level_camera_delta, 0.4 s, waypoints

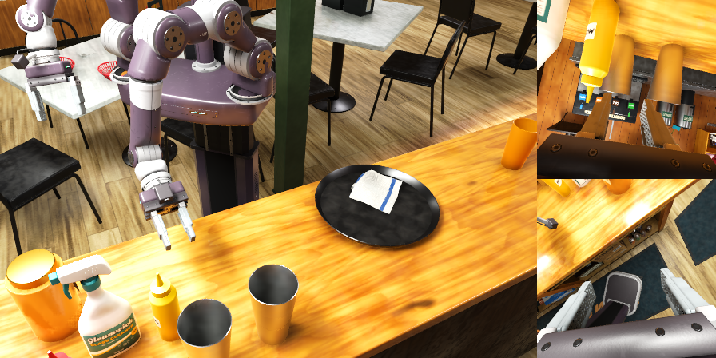R -523 540 943, 15 92 -37, -99 14 -5, 94. L -189 663 628, 43 42 -80, 88 2 48, 43. Camera 1802, 0 62 78, 100 0 0

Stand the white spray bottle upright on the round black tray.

R500500500 L401489468496514497500
